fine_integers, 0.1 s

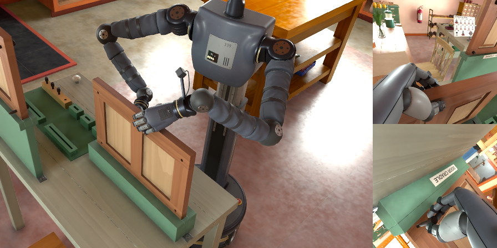R 452 -236 102, 96 -26 0, 25 91 -34, 8, tips 16 35 124, 24 57 125, 6 59 125, -10 43 56, -22 42 51. L 599 -40 379, -19 -68 -70, -94 33 -6, 18, tips 17 -31 124, 22 -65 126, 5 -63 125, -13 -62 122, -26 -60 109. Base. Camera 1399 510 1194, -69 -33 -65, -51 86 10
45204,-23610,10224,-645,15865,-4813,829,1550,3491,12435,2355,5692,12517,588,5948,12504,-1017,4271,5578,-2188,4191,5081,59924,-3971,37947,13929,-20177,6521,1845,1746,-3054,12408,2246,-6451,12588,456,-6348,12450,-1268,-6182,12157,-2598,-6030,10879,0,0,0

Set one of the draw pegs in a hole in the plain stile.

45664,-23844,10208,-632,15872,-4812,0,1670,4783,12036,2216,5075,12307,578,5252,12210,-1031,4295,5545,-2143,4175,5123,59978,-4029,37744,13981,-20148,6474,347,2023,-6259,11005,2057,-4588,11949,472,-5508,12085,-1193,-5708,11960,-2629,-5822,10801,1,-1,0
